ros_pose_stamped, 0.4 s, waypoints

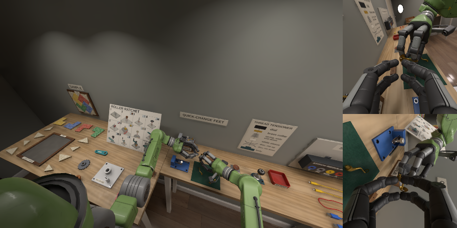R 554 -14 94, 52 78 -35, 8 37 93, 4, tips 18 -10 131, 18 10 131, -18 6 130, -18 -7 130. L 572 28 100, 8 -94 -34, -97 1 -24, 4, tips 18 10 147, 18 -10 146, -18 -10 146, -18 10 146. Base. Camera 116 28 708, 77 26 -59, 32 -95 0
right_pose: {position: {x: 0.5542, y: -0.0137, z: 0.0935}, orientation: {x: 0.183, y: 0.802, z: 0.530, w: 0.205}}
right_gripper: {position: 0.0040}
right_thumb: {thumb_x: 0.0185, thumb_y: -0.0102, thumb_z: 0.1305}
right_index: {index_x: 0.0184, index_y: 0.0098, index_z: 0.1310}
right_middle: {middle_x: -0.0184, middle_y: 0.0062, middle_z: 0.1300}
right_ring: {ring_x: -0.0184, ring_y: -0.0071, ring_z: 0.1298}
left_pose: {position: {x: 0.5724, y: 0.0280, z: 0.0996}, orientation: {x: 0.527, y: -0.629, z: 0.468, w: 0.329}}
left_gripper: {position: 0.0043}
left_thumb: {thumb_x: 0.0182, thumb_y: 0.0102, thumb_z: 0.1467}
left_index: {index_x: 0.0184, index_y: -0.0101, index_z: 0.1464}
left_middle: {middle_x: -0.0184, middle_y: -0.0099, middle_z: 0.1463}
left_ring: {ring_x: -0.0184, ring_y: 0.0098, ring_z: 0.1464}
base: {forward: 0.0000, left: 0.0000, turn_left: 0.000}

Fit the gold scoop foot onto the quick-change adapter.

right_pose: {position: {x: 0.5542, y: -0.0133, z: 0.0935}, orientation: {x: 0.183, y: 0.802, z: 0.530, w: 0.205}}
right_gripper: {position: 0.0000}
right_thumb: {thumb_x: 0.0185, thumb_y: -0.0082, thumb_z: 0.1295}
right_index: {index_x: 0.0184, index_y: 0.0051, index_z: 0.1287}
right_middle: {middle_x: -0.0184, middle_y: 0.0043, middle_z: 0.1292}
right_ring: {ring_x: -0.0184, ring_y: -0.0051, ring_z: 0.1289}
left_pose: {position: {x: 0.5662, y: 0.0966, z: 0.1206}, orientation: {x: 0.418, y: -0.757, z: 0.457, w: 0.207}}
left_gripper: {position: 0.0034}
left_thumb: {thumb_x: 0.0182, thumb_y: 0.0097, thumb_z: 0.1469}
left_index: {index_x: 0.0184, index_y: -0.0099, index_z: 0.1468}
left_middle: {middle_x: -0.0184, middle_y: -0.0094, middle_z: 0.1461}
left_ring: {ring_x: -0.0184, ring_y: 0.0099, ring_z: 0.1464}
